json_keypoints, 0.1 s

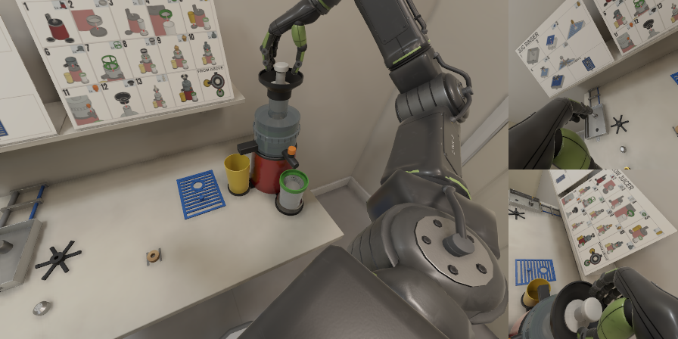R 455 -454 415, 3 0 -100, 88 47 2, 51, tips 15 14 124, 21 80 126, 4 80 126, -13 80 122, -28 82 109. L 414 193 423, 0 0 -100, -100 1 0, 96, tips 15 12 123, 21 -106 124, 4 -106 125, -13 -107 122, -28 -104 102. Base. Head -40 46. Camera 84 -53 605, 53 -45 -72, -64 -77 0
{"right": {"points": [451.5, -454.0, 534.9, 423.7, -470.9, 414.0, 486.2, -437.6, 415.8], "thumb": [14.9, 13.9, 124.4], "index": [21.3, 79.8, 125.7], "middle": [3.7, 79.5, 125.9], "ring": [-12.9, 79.7, 121.8], "little": [-27.5, 81.7, 109.4]}, "left": {"points": [413.9, 192.8, 543.1, 355.9, 193.3, 423.1, 471.9, 192.7, 423.1], "thumb": [15.0, 12.0, 123.1], "index": [21.1, -105.7, 124.2], "middle": [4.0, -106.2, 125.3], "ring": [-12.5, -106.9, 121.5], "little": [-28.1, -104.4, 102.2]}, "base": [0.0, 0.0, 0.000], "head": [-0.698, 0.798]}

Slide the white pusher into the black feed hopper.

{"right": {"points": [451.1, -454.0, 544.3, 423.3, -471.0, 423.5, 485.9, -437.6, 425.3], "thumb": [14.4, 14.1, 124.4], "index": [21.3, 79.8, 125.8], "middle": [3.7, 79.1, 125.9], "ring": [-12.9, 79.9, 121.9], "little": [-27.7, 81.2, 109.2]}, "left": {"points": [414.0, 192.8, 543.1, 356.0, 193.2, 423.1, 472.0, 192.6, 423.1]}, "base": [0.0, 0.1, 0.000]}
